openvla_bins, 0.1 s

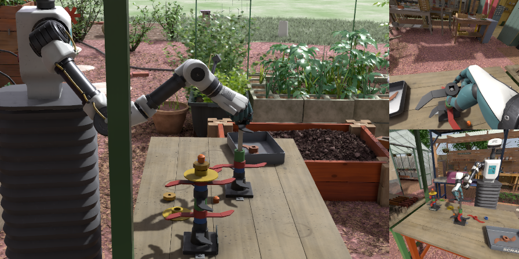R 147 -31 1841, 23 69 69, 88 16 -45, 18, tips 15 24 124, 15 70 125, 7 45 63, -10 42 56, -22 42 51. Base. Camera 788, 1 -95 -31

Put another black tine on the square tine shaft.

128 135 130 128 128 128 9 128 128 128 128 128 128 128 128 128 128 128 128 128 128 128 128 128 128
